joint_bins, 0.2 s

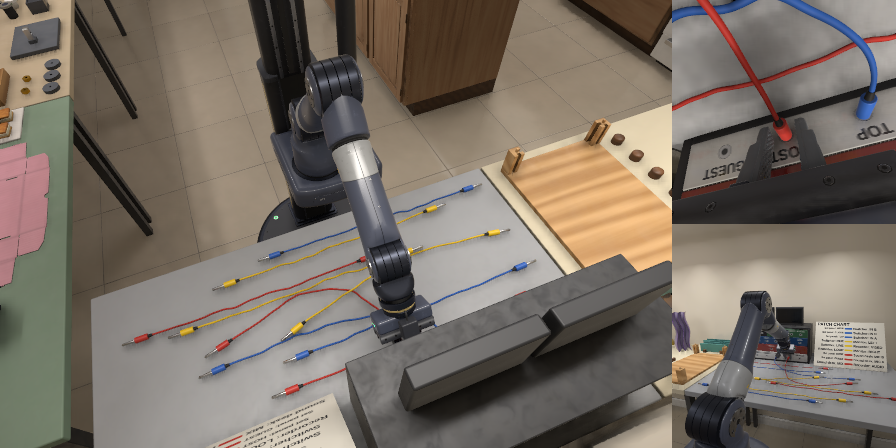R joints 3 48 70 3 27 -4, 721 -28 44, 58 -1 -82, 2 100 0, 27. Torso joints 387. Base. Camera 927 -212 886, -56 16 -82, 36 93 -6

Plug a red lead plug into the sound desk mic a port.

126 117 136 140 131 109 61 128 128 128 128
